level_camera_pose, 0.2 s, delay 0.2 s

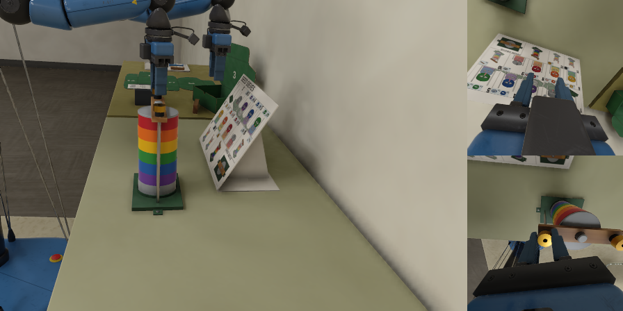R -175 247 1001, 0 100 0, 45 0 -90, 27. L -32 230 1177, 0 100 0, -31 0 95, 46. Base. Camera 513, 4 38 92, 100 -9 0
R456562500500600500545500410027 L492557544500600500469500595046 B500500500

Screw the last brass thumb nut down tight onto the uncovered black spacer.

R456562500500600500593500463057
